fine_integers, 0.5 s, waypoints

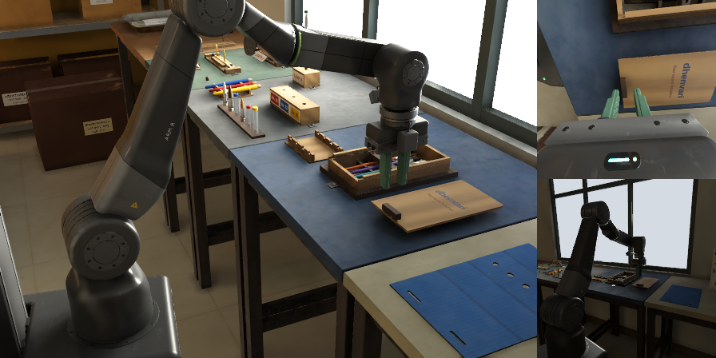R 619 42 93, 0 0 -100, 98 18 0, 26. Base. Camera 158 -925 617, 19 88 -44, 97 -22 -2
61879,4170,9342,20122,24096,60,2579,0,0,0

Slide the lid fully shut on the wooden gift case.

61370,2850,8342,20157,24117,10,2579,-2,68,0
